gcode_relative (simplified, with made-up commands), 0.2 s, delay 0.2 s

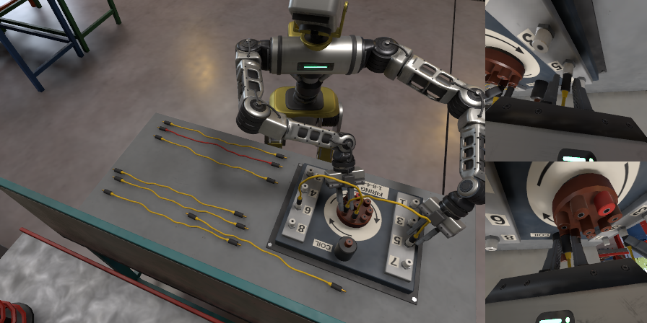R 489 105 127, 64 13 -76, -19 98 1, 21. L 578 302 116, 30 -49 -82, 86 51 1, 25. Base. Camera 985 -141 1033, -59 -9 -80, -7 100 -5

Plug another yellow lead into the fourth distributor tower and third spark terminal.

T1 G91 G1 X-7.1 Y-2.0 Z8.5
T2 G91 G1 X-2.4 Y3.4 Z5.6 A0.0 B0.0 C0.0 S20.3
